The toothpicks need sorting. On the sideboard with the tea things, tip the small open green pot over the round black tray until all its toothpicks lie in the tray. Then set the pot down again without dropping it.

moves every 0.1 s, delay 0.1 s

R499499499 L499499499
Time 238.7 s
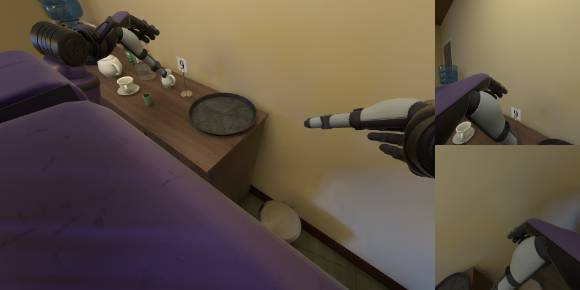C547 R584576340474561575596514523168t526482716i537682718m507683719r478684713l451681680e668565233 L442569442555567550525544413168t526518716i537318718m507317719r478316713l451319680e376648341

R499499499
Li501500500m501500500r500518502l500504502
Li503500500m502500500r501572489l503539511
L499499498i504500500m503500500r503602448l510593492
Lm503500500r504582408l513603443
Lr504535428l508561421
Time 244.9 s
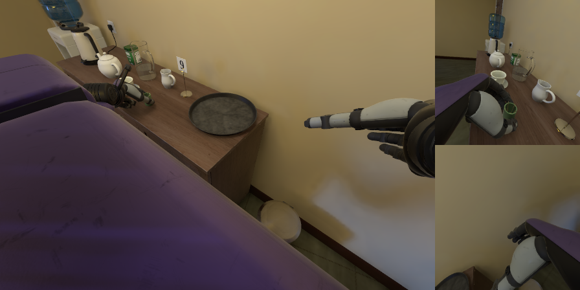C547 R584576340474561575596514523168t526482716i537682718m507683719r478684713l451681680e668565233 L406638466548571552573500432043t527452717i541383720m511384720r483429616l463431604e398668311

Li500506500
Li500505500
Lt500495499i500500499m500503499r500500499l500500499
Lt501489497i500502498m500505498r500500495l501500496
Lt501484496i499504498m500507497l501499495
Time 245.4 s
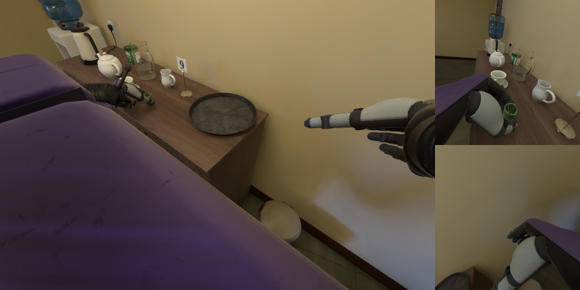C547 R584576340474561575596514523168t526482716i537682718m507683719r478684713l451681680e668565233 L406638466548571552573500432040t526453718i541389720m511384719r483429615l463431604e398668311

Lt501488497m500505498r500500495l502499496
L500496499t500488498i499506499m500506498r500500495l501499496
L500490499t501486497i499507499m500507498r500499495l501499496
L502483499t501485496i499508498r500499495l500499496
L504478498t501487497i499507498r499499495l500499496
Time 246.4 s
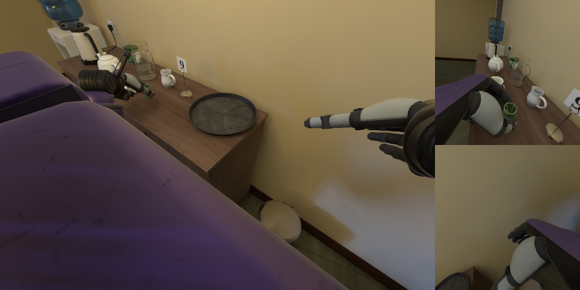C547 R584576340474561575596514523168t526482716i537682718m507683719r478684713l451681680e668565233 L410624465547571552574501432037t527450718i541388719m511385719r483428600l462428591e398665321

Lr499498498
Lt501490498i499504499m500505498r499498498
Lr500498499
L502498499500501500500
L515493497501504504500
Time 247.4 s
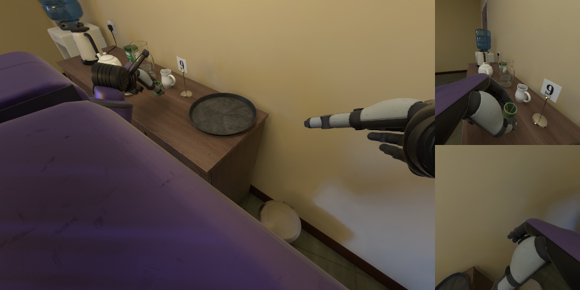C547 R584576340474561575596514523168t526482716i537682718m507683719r478684713l451681680e668565233 L428619462542577549563515424037t527450717i542388719m511385719r483425598l461427589e394663325

L551493491503514514500t501485496m499508497e494490519
L549496491502514513500e494489520
L547497492502514513500e495488522
L545498493503513513500e496487524
L543499492503513514500e497487524
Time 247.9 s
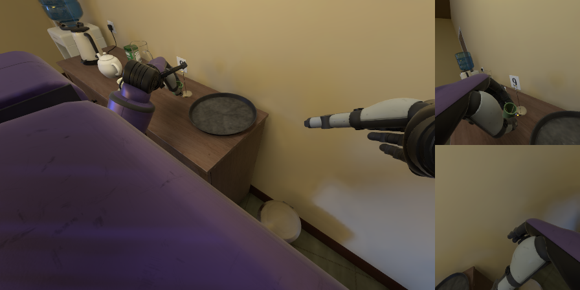C547 R584576340474561575596514522168t526481716i537682718m507683719r478684713l451681680e668565233 L454617457527585546538534414037t527450717i541389719m510386719r483425598l461427589e389657334

L541501492502513514500e499486525
L538501493502513514500
L535502494502512514500
L534502494502512514500
L532503494502512514500
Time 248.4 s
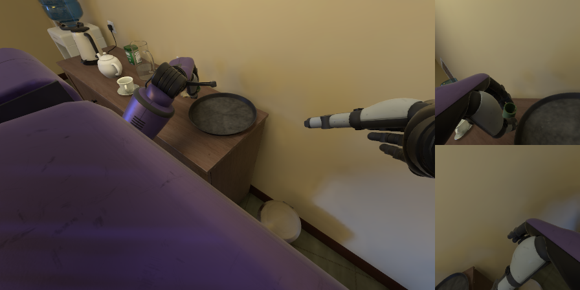C547 R584576340474561575596514522168t526481716i537682718m507683719r478684713l451681680e668565233 L475618453508587548509547412037t527450717i541389719m510386719r483425598l461427589e387650347

L529503494502512514500
L527503495502511514500e506485524
L526504495501511514500
L524505495501511515500
L521505495502511515500
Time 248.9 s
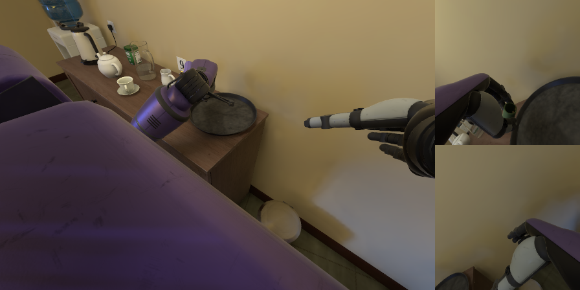C547 R584576340474561575597514522168t526482716i537682718m507683719r478684713l451681680e668565233 L490620450489585552479549416037t527450717i541389719m510386719r483425598l461427589e390641359

L519505496502510515500
L518505496502510515500
L517506496501510515500
L514506496501509515500
L512505497502509515500
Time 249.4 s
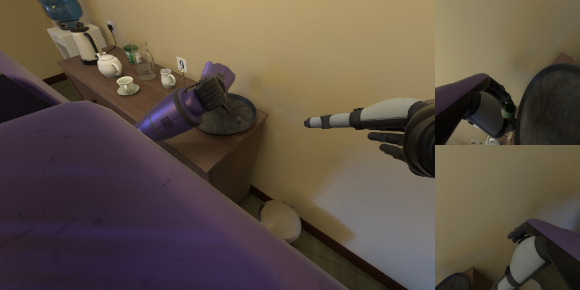C547 R584576340474561575596514522168t526482716i537682718m507683719r478684713l451681680e668565233 L499622448472575560450542424037t527450717i541389719m510386719r483425598l461427589e394635368

L511505497502509516500
L510506497502509516500
L508506497502508516500e508490511
L507506497502508516500e508491511
L506506498502508516500e507492509
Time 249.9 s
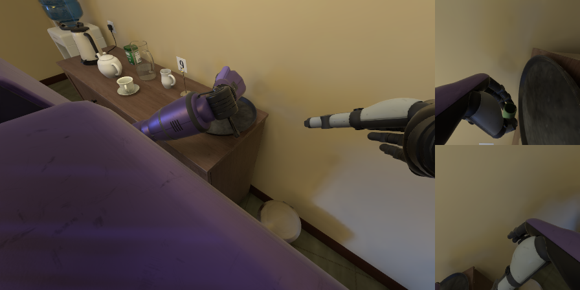C547 R584576340474561575596514522168t526481716i537682718m507683719r478684713l451681680e668565233 L505625447458559569429526434037t527450717i542389719m510386719r483425598l461427589e397630374

L505506498501507516500e507493508
L503505498501507516500e507493508
L502505498502507516500e506494507
L502505498502507516500e506494507
L501504498502506517500e506494507
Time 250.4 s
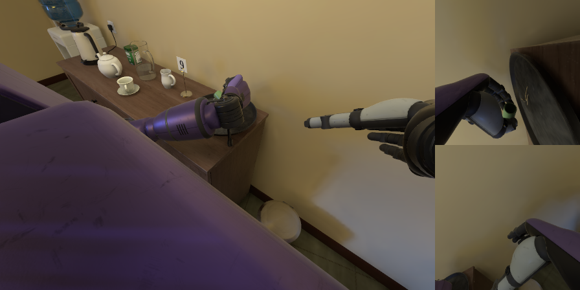C547 R584576340474561575596514522168t526482716i537682718m507683719r478684713l451681680e668565233 L507627447450540577417503445037t527450717i542389719m510386719r483425598l461427589e399626378

L500504498502506516500
L500504498501506514500
L500502499501505512500
L499501499501504510500
L499501498501503508500
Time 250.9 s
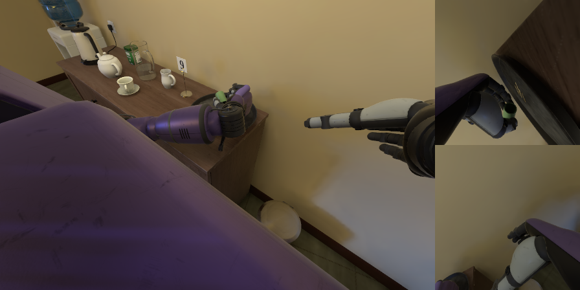C547 R584576340474561575596514523168t526481716i537682718m507683719r478684713l451681680e668565233 L508629447450519584414480453037t527450717i542389719m510386719r483425598l461427589e399622381

L499501498500502506500
Lt500488497i499506498m500506498
L499499500499500501500t500491498i499505498m500505498
Li499505499
Lt500489498i499505499
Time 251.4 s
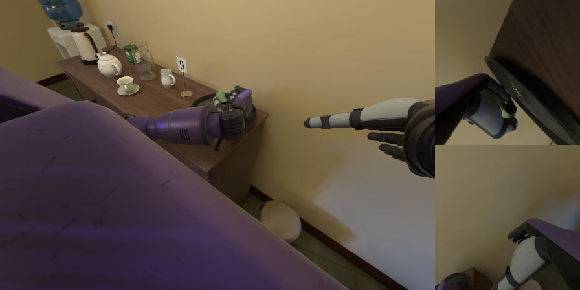C547 R584576340474561575596514523168t526482716i537682718m507683719r478684713l451681680e668565233 L508629447451513586415471456037t527451717i541389719m511386719r483425598l461427589e399621382

L499498499500499499500t500490498
L496495499499498495500
L493491501498496490500
L489488502497494485500t500489498
L486488502496493483500t500490498
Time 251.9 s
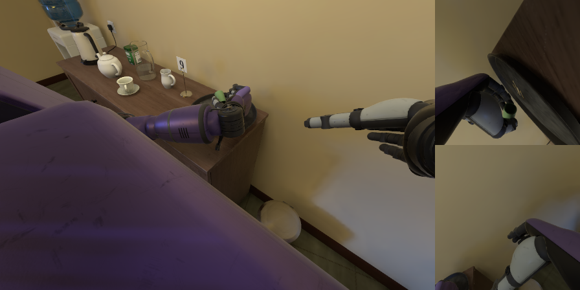C547 R584576340474561575596514523168t526482716i537682718m507683719r478684713l451681680e668565233 L506627447449519584414477454037t526451717i541389719m511386719r483425598l461427589e398621382

L485489503497493483500t500488497e496501498
L484489503498493484500t500489497
L483490503498492484500t501487497i499506498m500506498
L482489504497492484500t501489498i499505499m500505498
L482490504497491484500t501488497i499506498m500506498
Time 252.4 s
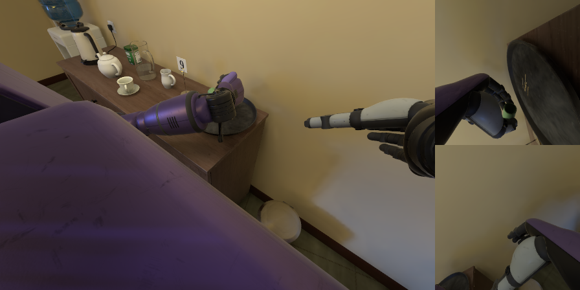C547 R584576340473561575596514523168t526482716i537682718m507683719r478684713l451681680e668565233 L498623448449542575417501444037t526450717i541389719m511385719r483425598l461427589e391621380

L481490504498491484500t501486497i499507498m500507498
L481492503498491485500t501485497
L480492504498491485500
L479492504498490485500
L478493504498490485500
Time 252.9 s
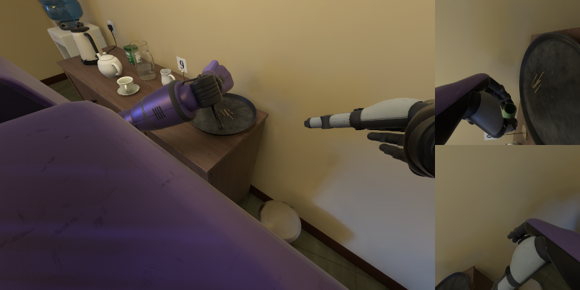C547 R584576340473561575596514523168t526481716i537682718m507683719r478684713l451681680e668565233 L489620450457563564430521432037t526450718i541389719m511385719r483425598l461427589e383621375

L477493504498490485500e496507492
L476494504499490485500e497507491
L475494504499489486500
L476496504498489486500
L476496504498489486500
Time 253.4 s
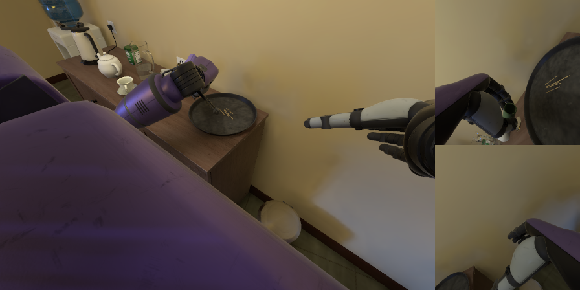C547 R584576340473561575596514523168t526481716i537682718m507683719r478684713l451681680e668565233 L478618452470579553452536420037t526450718i541389719m511385719r483425598l461427589e374624368

L475496504498489486500
L474496504498489486500
L474497504498489486500
L473498504499488486500
L473499504499488487500
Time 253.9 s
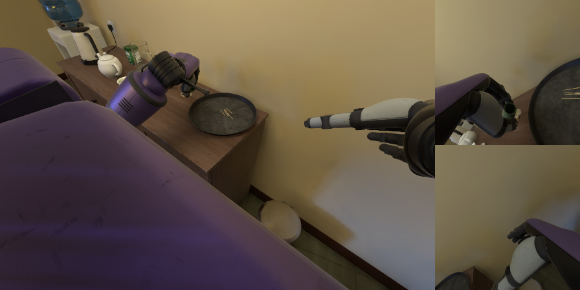C547 R584576340473561575596514523168t526482716i537682718m507683719r478684713l451681680e668565232 L466616455488589544479541411037t526450718i541389719m511385719r483425598l461427589e371633357

L473499504499488487500e512516490
L473499504498488487500e513515491
L473500503498488486500e516516491
L472500503499488486500
L471502503498488487500
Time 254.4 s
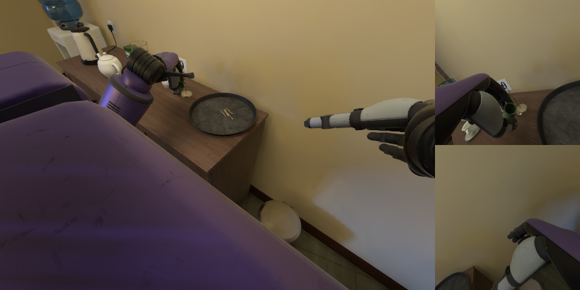C547 R584576340473561575596514523168t526481716i537682718m507683719r478684713l451681680e668565233 L452615457507592540509539408037t526450718i541389719m511385719r483425598l461427589e373643345

L471502504498487487500
L471503504498487487500
L470504504499488487500
L469504504499488487500
L469506503498487487500e519511495
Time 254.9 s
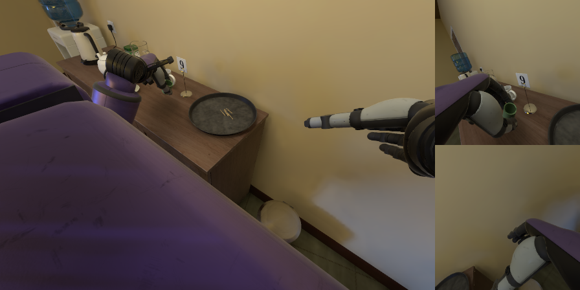C547 R584576340474561575596514523168t526482716i537682718m507683719r478684713l451681680e668565233 L438616459526588539537529412037t526450718i541389719m511385719r483425598l461427589e381653335

L468507503498487487500e519510495
L467509504499487487500e520510494
L468511504499488488500
L470514504499489489500
L472518503499490491500
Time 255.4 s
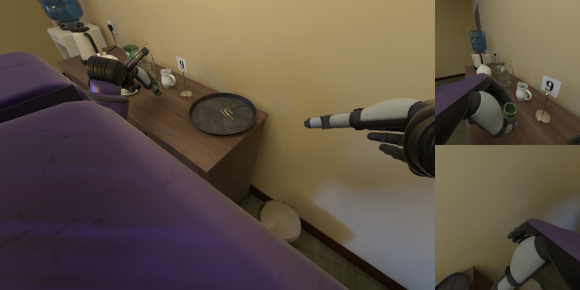C547 R584576340474561575596514523168t526481716i537682718m507683719r478684713l451681680e668565233 L421620462541580544561512422037t526450718i541389719m511385719r483425598l461427589e390660328

L473521503499490492500
L478523502499492495500
L485524501499495497500
L491522501500497499500
L496519500e506505490
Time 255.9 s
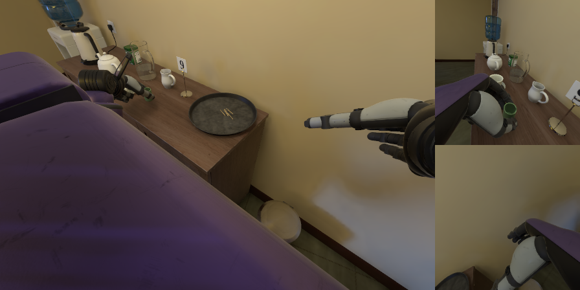C547 R584576340474561575596514523168t526482716i537682718m507683719r478684713l451681680e668565233 L408630464547574548572500430037t526450718i541389719m511385719r483425598l461427589e397665320

L498514500500498501500e505503494
L500510499e506502498
L500506499
Lt502488497i499505499
Lt501490498i499504499m500505498
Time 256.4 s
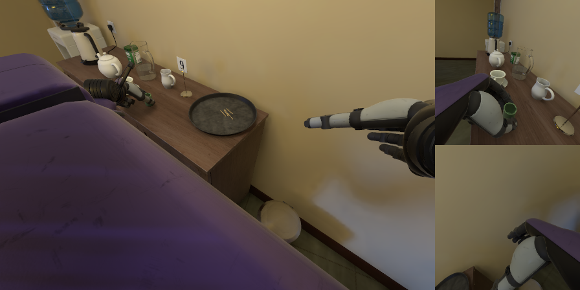C547 R584576340474561575596514523168t526482716i537682718m507683719r478684713l451681680e668565233 L407637465546574549573500432037t526450718i541389719m511385719r483425598l461427589e398667314

hold
L500499499t500492498i500504499m500504498
Lt500497500i500501500m500501500
Lt500501500i500499500m500499500l500500501
Lt500502500i500498500m500498500l500500501
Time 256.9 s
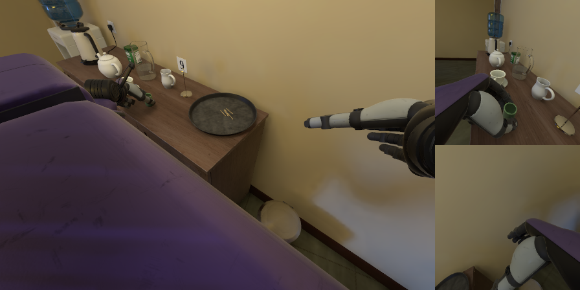C547 R584576340474561575596514523168t526481716i537682718m507683719r478684713l451681680e668565233 L407638465546574549573500432038t527451718i541388719m511385719r483425598l461427589e398667314

Lt500503500i500497500m500497500l501500500
Lt500504500i500496500m500496500l501500500
Lt500511500i500487500m500489500r500504505l501503506
Lt500512500i500486500m500488500r500502506l500501506
Lr500503511l501501507
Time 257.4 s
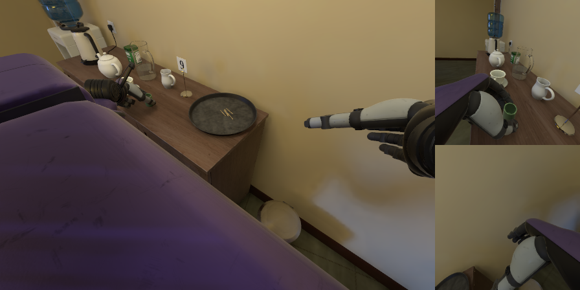C547 R584576340474561575596514523168t526481716i537682718m507683719r478684713l451681680e668565233 L407638465546574549573500432052t526458718i541381719m511378719r483426600l461428591e398667314

Li500496500m500497500l501500505
Lr500500506l501501503
Lr500500504l500500503
L499498499r500500504l500500503
L496493496
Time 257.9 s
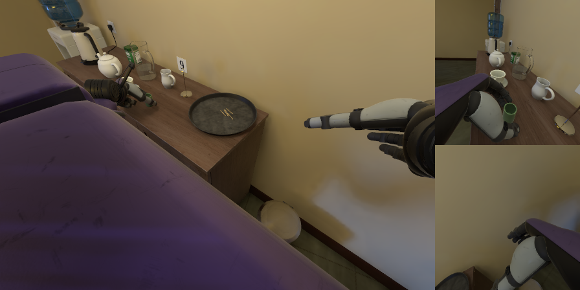C547 R584576340474561575596514523168t526481716i537682718m507683719r478684713l451681680e668565233 L407638465546574549573500432070t526467718i541370719m511370719r483428612l462429599e398667314

L492487491r500501502l501501502
L488478486
L485471484l501501501
L482463481l501501501
L480457478l501501501
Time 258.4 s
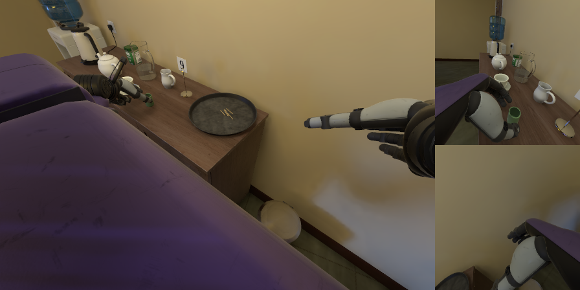C547 R584576340474561575596514523168t526481716i537682718m507683719r478684713l451681680e668565233 L403629460546574550573500432070t526467718i541370719m511370719r483430615l462430603e395666316

L479453477l501501501e476482529
L479453478e474480531
L481458480
L483463483
L486469486
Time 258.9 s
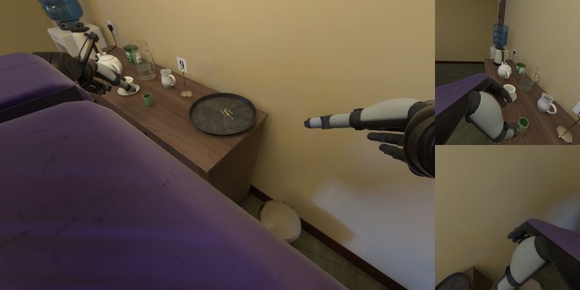C547 R584576340474561575596514523168t526482716i537682718m507683719r478684713l451681680e668565233 L392606449545574550574501432070t526467718i541370719m511370719r483430615l463432604e385658327

L489476489e476482514
L494487494e479487506
L497495498
hold
hold
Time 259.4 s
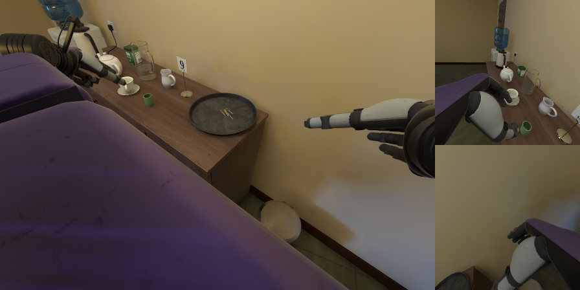C547 R584576340474561575596514523168t526481716i537682718m507683719r478684713l451681680e668565233 L388596444546574549573500432070t526467718i541370719m511370719r483430615l463432604e377652333

hold
hold
hold
hold
hold
